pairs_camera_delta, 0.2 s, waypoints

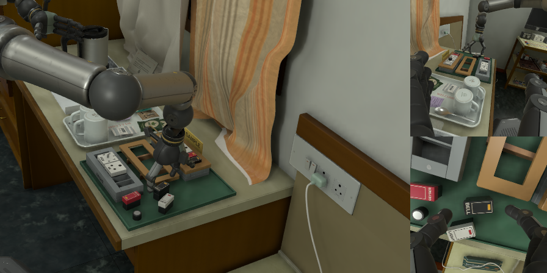R -118 119 1452, -22 76 61, 59 -40 70, 74, tips 0 -47 145, 23 103 129, 0 45 146, -23 103 129. L -475 -333 1720, 64 50 -59, -74 20 -64, 126, tips 0 76 145, 23 -74 147, 0 -74 147, -23 -74 147. Camera 927, 8 -85 -52

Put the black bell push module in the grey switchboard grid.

R: position x=-1 y=+11 z=+5 grip=-9 thumb thumb_x=+0 thumb_y=+4 thumb_z=+0 index index_x=+0 index_y=+0 index_z=+0 middle middle_x=+0 middle_y=-5 middle_z=+0 ring ring_x=+0 ring_y=+0 ring_z=+0 | L: position x=+0 y=+0 z=+0 rotation rx=+0.0 ry=+0.0 rz=-0.1
